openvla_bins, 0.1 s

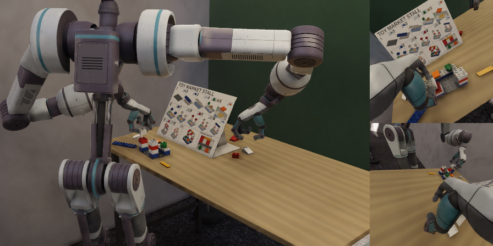R 275 73 1991, 0 98 20, -98 -3 17, 23, tips 24 28 133, 25 89 135, 9 54 93. L -202 44 2165, 4 98 21, -82 15 -55, 13, tips 24 -34 133, 26 -80 135, 9 -55 78. Base. Camera 826, 0 -95 -32

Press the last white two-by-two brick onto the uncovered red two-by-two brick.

128 128 128 128 128 128 51 128 128 128 128 128 128 128 128 128 129 130 128 128 128 128 0 128 128 128 128 128 128 128 128 128 128 128 128
